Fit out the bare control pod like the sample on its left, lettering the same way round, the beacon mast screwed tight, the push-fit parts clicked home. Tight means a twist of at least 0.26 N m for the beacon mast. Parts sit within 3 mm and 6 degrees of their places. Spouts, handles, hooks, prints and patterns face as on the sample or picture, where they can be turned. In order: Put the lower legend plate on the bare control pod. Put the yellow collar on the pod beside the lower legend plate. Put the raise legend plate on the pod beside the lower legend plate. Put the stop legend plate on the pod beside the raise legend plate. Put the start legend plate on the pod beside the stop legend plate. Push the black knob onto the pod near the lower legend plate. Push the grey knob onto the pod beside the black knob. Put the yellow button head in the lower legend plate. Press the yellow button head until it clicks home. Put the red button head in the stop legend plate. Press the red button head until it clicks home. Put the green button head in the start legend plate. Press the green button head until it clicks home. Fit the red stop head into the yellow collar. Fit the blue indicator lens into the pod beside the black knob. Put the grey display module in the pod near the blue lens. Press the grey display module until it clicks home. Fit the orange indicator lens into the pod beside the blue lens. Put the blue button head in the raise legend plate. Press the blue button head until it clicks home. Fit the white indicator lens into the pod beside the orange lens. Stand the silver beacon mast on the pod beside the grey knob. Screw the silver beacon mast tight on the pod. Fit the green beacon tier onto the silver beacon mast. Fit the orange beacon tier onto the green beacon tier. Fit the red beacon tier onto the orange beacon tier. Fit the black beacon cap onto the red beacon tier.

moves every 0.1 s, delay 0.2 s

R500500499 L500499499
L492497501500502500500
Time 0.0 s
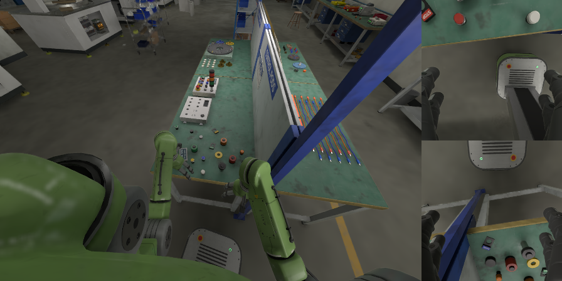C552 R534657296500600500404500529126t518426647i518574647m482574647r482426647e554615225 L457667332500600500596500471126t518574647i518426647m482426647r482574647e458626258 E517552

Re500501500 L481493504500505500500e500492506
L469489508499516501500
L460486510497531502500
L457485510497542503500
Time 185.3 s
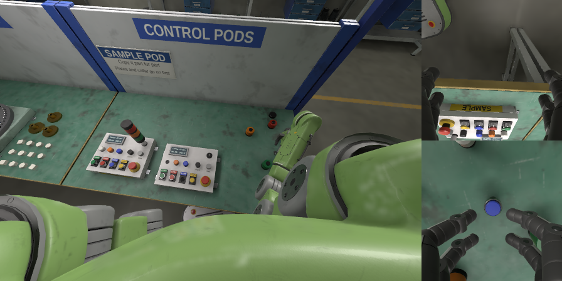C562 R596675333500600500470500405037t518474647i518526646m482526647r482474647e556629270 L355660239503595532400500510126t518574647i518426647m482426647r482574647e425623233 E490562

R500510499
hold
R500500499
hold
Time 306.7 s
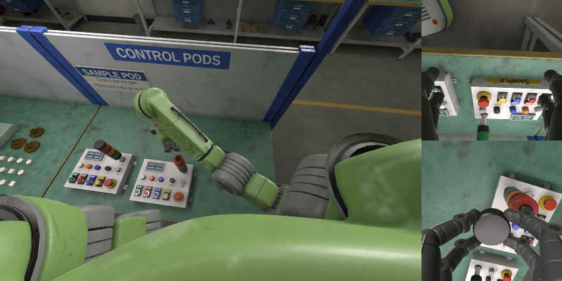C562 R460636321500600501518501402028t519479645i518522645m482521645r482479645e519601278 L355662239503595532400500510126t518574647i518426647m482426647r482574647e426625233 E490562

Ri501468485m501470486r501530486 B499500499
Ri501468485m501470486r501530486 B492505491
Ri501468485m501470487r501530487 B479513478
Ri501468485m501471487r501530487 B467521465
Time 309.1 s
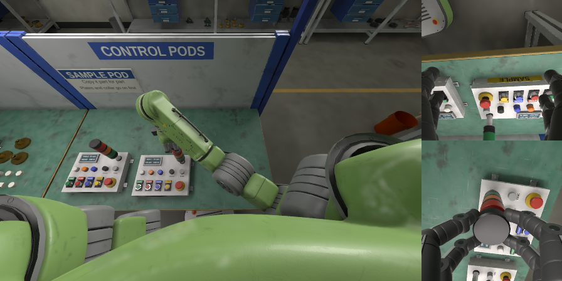C562 R459640322500600500518500402028t519478646i518522645m482521645r482479645e518602279 L355662239503595532400500510126t518574647i518426647m482426647r482574647e425625233 E490562

R502504500i502468485m502471487r502530486e500501499
R501504500501500500500i502468485m502471487r502530486
R501505499i502468485m502471487r502530486
R501505498i502468485m502471487r502530486
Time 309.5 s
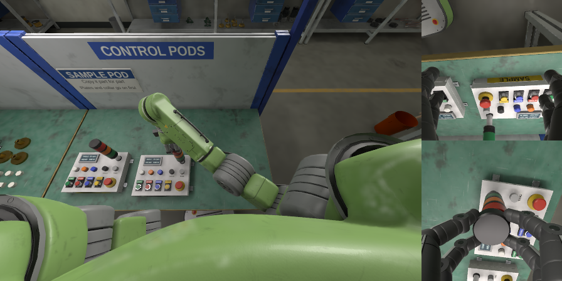C562 R459643323500600500518500402028t519478646i518522645m482521645r482479645e519603278 L355662239503595532400500510126t518574647i518426647m482426647r482574647e425625233 E490562

Rt499524490i502465483m502468485r502533484
Rt499527487i502461479m502464481r502538480
R501505499t499531485i502458476m502460478r502542476
Ri502458475m502460477r502542475
Rt498530485i502458476m502460478r502542476
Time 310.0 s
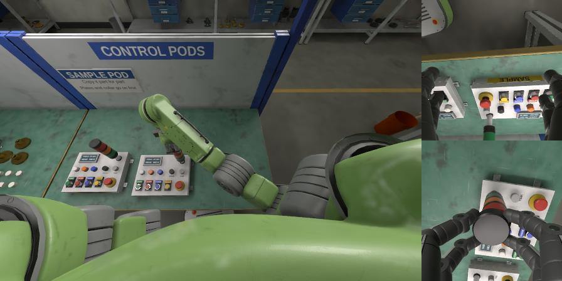C562 R459644323500600501518501402027t519478645i518522645m482521645r482479645e519604279 L355662239503595532400500510126t518574647i518426647m482426647r482574647e425625233 E490562

R502502499i502458476m502460478r502541476
R502498499i502458476m502460478r502541476
R501495498i502458476m502460478r502541476
R501492497t498529486i502459477m502461478r502540477
R501493497t498523490i502466484m502468485r502533484
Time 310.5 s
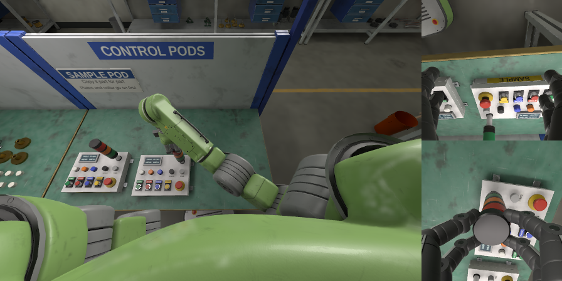C562 R459643323500600501518501402027t519479645i518522645m482521645r482479645e519603278 L355662239503595532400500510126t518574647i518426647m482426647r482574647e425625233 E490562

Rt498520492i502469487m502472488r502530487
Rt499521491i502469486m502471487r502530486
Ri502468485m502471487r502530486
Ri502468485m502471487r502530486
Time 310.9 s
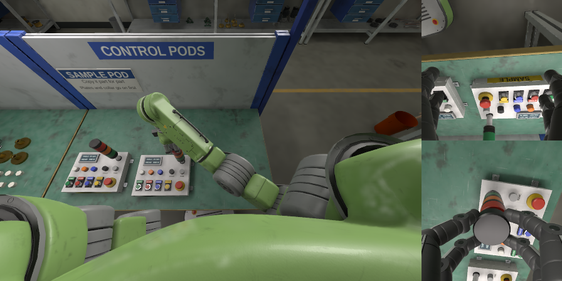C562 R459642322500600501518501402028t519478646i518522646m482521645r482479645e519602278 L355662239503595532400500510126t518574647i518426647m482426647r482574647e425625233 E490562

R501501499i502468485m502471487r502530486
R500503498499500500500i502468485m502471487r502530486
R500504497i502468485m502471487r502530486
R501504498i502468485m503471487r503530486
R501504499i503468485m503471487r503530486
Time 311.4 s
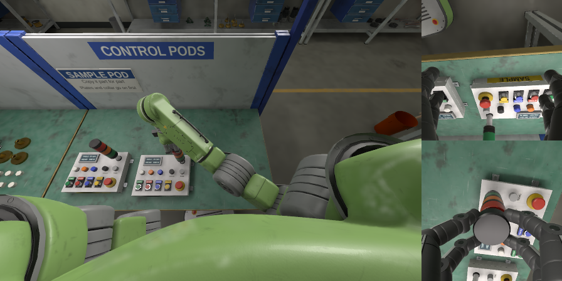C562 R459642322500600500518500402028t519479645i518522645m482521645r482479645e519602278 L355662239503595532400500510126t518574647i518426647m482426647r482574647e425625233 E490562

R502505499i503468485m503471487r503530486
Ri503468485m503471487r503530486
Ri503468485m503471487r503530486
R501500500i503468485m503471487r503530486
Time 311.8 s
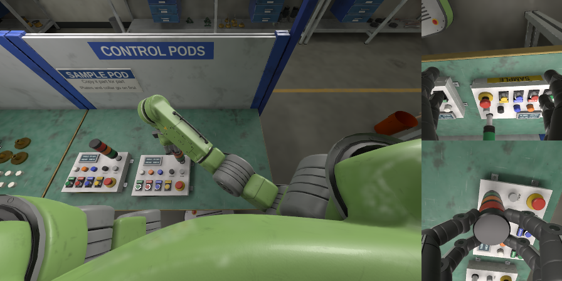C562 R459644322500600500518500402028t519479645i518522645m482521645r482479645e519604278 L355662239503595532400500510126t518574647i518426647m482426647r482574647e425625233 E490562

Ri503468485m503471487r503530486
Ri503468485m503471487r503530486
R502501499i503468485m503471487r503530486
R502504499500500499500i503468485m503471487r503530486
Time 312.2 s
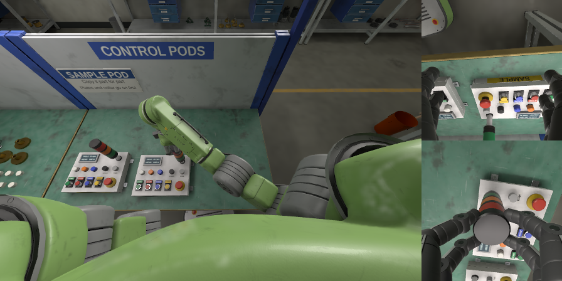C562 R459645322500600500518500402028t519479645i518522645m482521645r482479645e519604278 L355662239503595532400500510126t518574647i518426647m482426647r482574647e425625233 E490562

R502507499i503468485m503471487r503530486
R503512499t498523490i503465483m503468485r503533484
R504515499499500499500t498526488i503461479m503463481r503537480
R504517499t499530485i500458476m500459476r500541476
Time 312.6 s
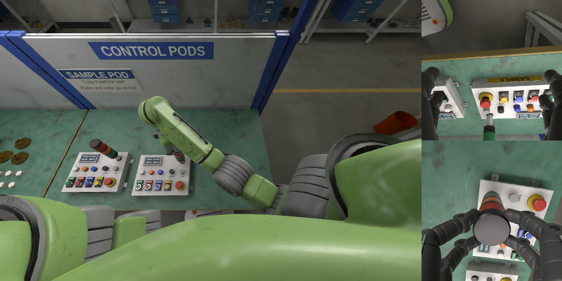C562 R459646322501600500518500402028t519479645i518522645m482521645r482479645e518605279 L355662239503595532400500510126t518574647i518426647m482426647r482574647e425625233 E490562

R504517499t499530484i500457475m500458475r500542475
R504517499
hold
hold
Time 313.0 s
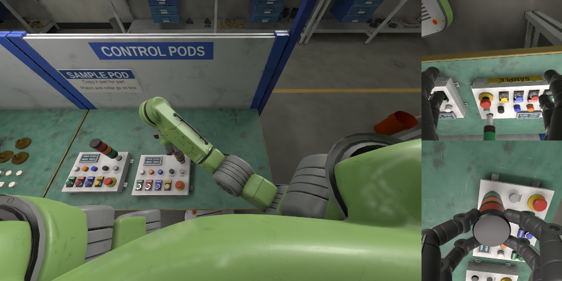C562 R459646322500600501518501402026t520480645i518522645m482521644r482479644e518605279 L355662239503595533400500510126t518574647i518426647m482426647r482574647e425625234 E490562

R503509499499500499500t499527487i500460479m500461479r500538479
R502503500t499513495i500480493m500481493r500519493
R501501500500500500500t499500500i500499500m500499500r500501500
Rt500499500i500501500m500501500r500500501
R502501499t500499500r500499500
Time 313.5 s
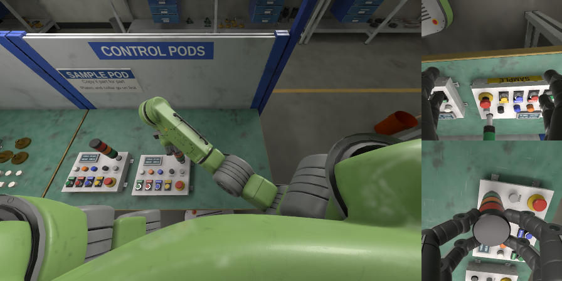C562 R459646322501600500519500402027t520479645i518522645m482521645r482479645e518605279 L355662239503595532400500510126t518574647i518426647m482426647r482574647e425625234 E490562

R502499499t500499500i500500499m500501500r500499500
R503488500t500497500i500502500m500502500r500497500
R506478502t499488501i500510501m500512501r500488501
R520479508t499482501i500519501m500520501r500480500
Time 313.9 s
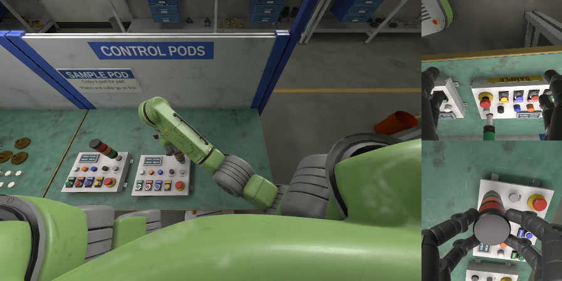C562 R459645322500600500518500402032t520476645i518525645m482523645r482476645e519605278 L355662239503595532400500510126t518574647i518426647m482426647r482574647e425625233 E490562

R536490512t499485501i500516501r500483501
R551504506i500509500m500509500r500491500e530506490
R558513496499499500500e536518480 Le499500500
R560517487
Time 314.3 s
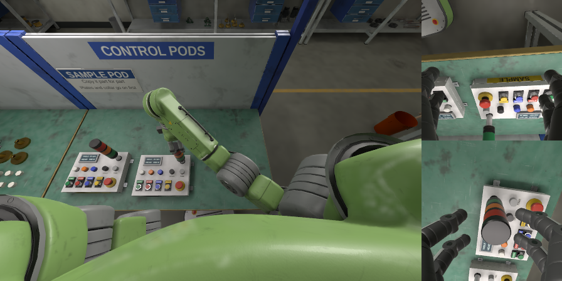C562 R467639325500600500519500402064t519460646i518540646m482540646r482460646e523600278 L355662239503595532400500510126t518574647i518426647m482426647r482574647e426625233 E490562

R556515483
R545512484
R531508488 L500500499
R516505494
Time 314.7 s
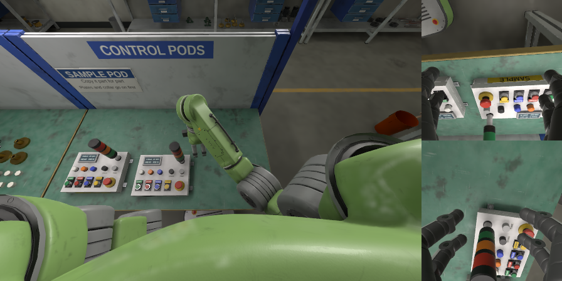C562 R489643321499600500519500402069t519457646i518543646m482543646r482457646e538606267 L355661239503595532400500510126t518574647i518426647m482426647r482574647e425624233 E490562

R506502498
hold
hold
hold
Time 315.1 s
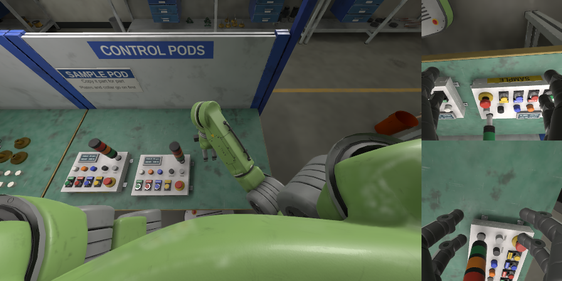C562 R497646319500600500519500402069t519457646i518543646m482543646r482457646e544608262 L355661239503595532400500510126t518574647i518426647m482426647r482574647e425624233 E490562

hold
R502500499
R502501499
hold
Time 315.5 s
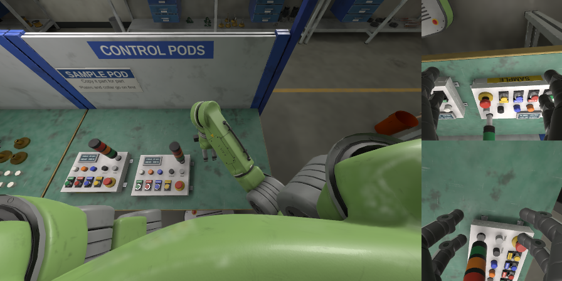C562 R498646319500600500519500402069t519457646i518543646m482543646r482457646e544607262 L355661239503595532400500510126t518574647i518426647m482426647r482574647e425624233 E490562

hold
hold
hold
hold
